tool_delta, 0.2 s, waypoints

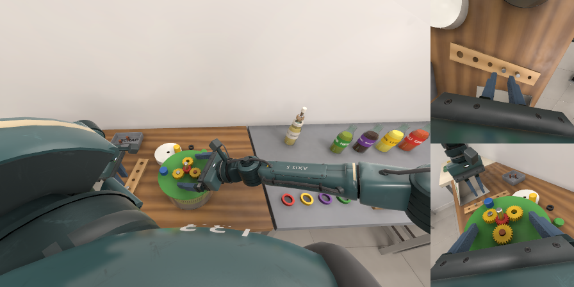R -80 439 307, -82 46 33, 37 -2 93, 110. L -322 486 303, 0 100 1, 3 1 -100, 24. Base. Head 34 46. Camera 1412, 0 72 70, 100 0 0

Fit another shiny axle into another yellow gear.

R499500500500501501500 L500502500501500499500 B500500500
